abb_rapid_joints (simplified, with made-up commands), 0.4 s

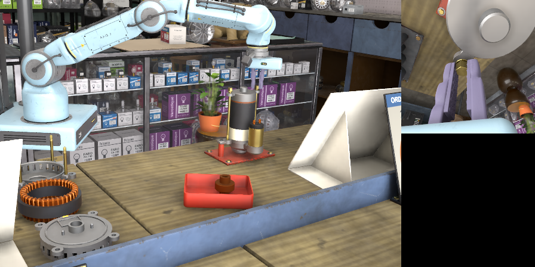R joints 7 58 6 40 -36 98 -112, 748 -60 226, 0 -1 -100, -98 19 0, 12. Torso joints 582. Base. Camera 615 -1600 527, -2 96 -29, 100 3 3
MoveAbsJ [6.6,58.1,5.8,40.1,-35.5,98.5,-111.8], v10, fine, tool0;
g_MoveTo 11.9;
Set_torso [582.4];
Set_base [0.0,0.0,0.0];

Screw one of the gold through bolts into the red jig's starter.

MoveAbsJ [5.2,58.3,1.6,39.7,-32.1,99.0,-89.0], v50, fine, tool0;
g_MoveTo 0.0;
Set_base [-0.1,0.0,0.0];
